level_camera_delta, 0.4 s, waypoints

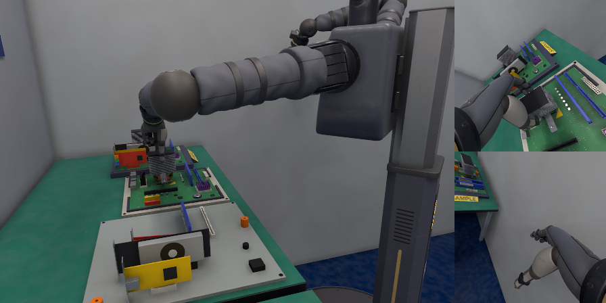R 239 95 1416, 0 100 0, -80 0 60, 96, tips 15 -12 123, 21 106 124, 4 106 125, -13 107 122, -28 104 102. L -222 294 974, -1 100 0, 26 0 -96, 54, tips 15 -12 124, 23 -81 125, 7 -81 126, -10 -40 62, -21 -39 56. Base. Camera 388, -1 29 96, 100 3 0

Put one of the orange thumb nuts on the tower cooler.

R500500500 L500464500500500500499i500499500m500500500r500500503l500499502 B500500500
